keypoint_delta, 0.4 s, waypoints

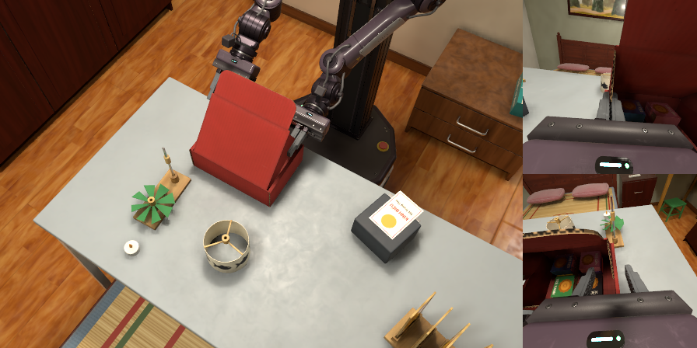R -127 1058 835, -43 59 -68, -84 2 55, 54. L 46 1087 697, -51 5 -86, -86 -2 51, 2. Base. Camera 1205, -2 87 50, 100 2 0

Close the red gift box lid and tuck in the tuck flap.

R506441526532523508496497495 L500500500504500498497500503 B500500500
